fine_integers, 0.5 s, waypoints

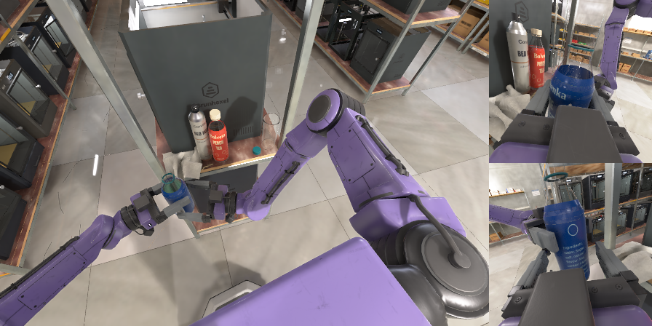R 451 13 106, 49 87 0, 87 -49 0, 94. L 463 20 146, 19 -98 0, -98 -19 0, 69. Camera 117 -30 699, 53 -24 -81, -41 -91 0
45138,1289,10603,-15704,-9255,-15776,9368,46349,2045,14572,13473,-11155,13429,6851

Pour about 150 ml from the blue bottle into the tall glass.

46594,3867,10669,-15757,-9244,-15779,9368,46345,2044,14657,13465,-11145,13431,6189
